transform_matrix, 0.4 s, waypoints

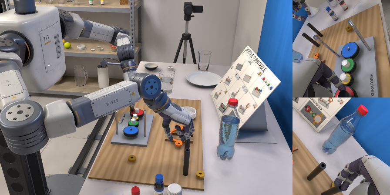R 620 -239 152, 0 0 -100, 95 32 0, 21, tips 15 28 124, 24 65 125, 6 65 125, -10 40 66, -21 39 60. L 415 67 87, 0 0 -100, -50 87 0, 7, tips 15 -31 124, 16 -61 125, 7 -44 67, -10 -40 59, -21 -40 54. Camera 632 -1004 689, -13 88 -46, 99 14 0
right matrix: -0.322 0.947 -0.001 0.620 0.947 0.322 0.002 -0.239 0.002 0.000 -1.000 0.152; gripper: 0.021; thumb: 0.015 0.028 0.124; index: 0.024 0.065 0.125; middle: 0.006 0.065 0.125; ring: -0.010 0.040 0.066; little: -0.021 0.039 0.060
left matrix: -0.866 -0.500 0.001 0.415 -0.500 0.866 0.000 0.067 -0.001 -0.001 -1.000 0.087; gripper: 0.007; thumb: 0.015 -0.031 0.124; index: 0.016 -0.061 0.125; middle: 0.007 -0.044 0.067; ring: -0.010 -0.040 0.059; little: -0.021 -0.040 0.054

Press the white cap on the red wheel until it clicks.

right matrix: -0.322 0.947 -0.001 0.621 0.947 0.322 0.002 -0.221 0.002 0.000 -1.000 0.156; gripper: 0.061; thumb: 0.015 0.004 0.124; index: 0.024 0.090 0.125; middle: 0.006 0.090 0.125
left matrix: -0.864 -0.503 -0.004 0.415 -0.503 0.864 -0.002 0.067 0.004 0.000 -1.000 0.087; gripper: 0.000; thumb: 0.015 -0.032 0.123; index: 0.016 -0.060 0.125; middle: 0.007 -0.044 0.066
